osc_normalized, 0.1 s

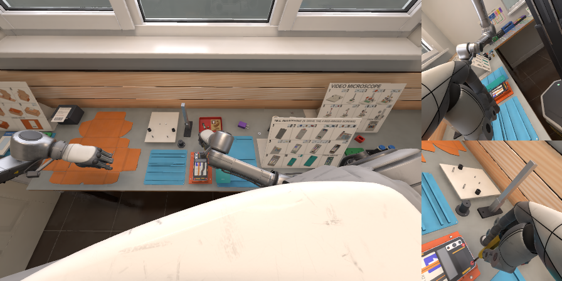R 488 -110 111, 1 2 -100, 98 22 2, 4, tips 17 42 133, 26 62 135, 7 62 134, -11 36 73. L 451 303 240, -9 -29 -95, 30 91 -30, 0, tips 23 -48 87, 19 -50 134, 6 -47 80, -11 -44 71. Base. Head -18 60. Camera 116 -18 837, 47 -16 -87, -31 -95 0

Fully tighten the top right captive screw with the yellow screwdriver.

[0.003, -0.001, -0.006, 0.007, -0.002, -0.028, 1.00, 0.000, 0.000, 0.000, 0.000, 0.000, 0.000, 0.000, 0.000, 0.000, 0.000, 0.000, 0.000, 0.002, 0.000, -0.001, 0.000, 0.000, 0.000, 1.00, 0.000, 0.000, 0.000, 0.000, 0.000, 0.000, 0.000, 0.000, 0.000, 0.000, 0.000, 0.000, 0.000, 0.000, 0.000, 0.000, 0.000]
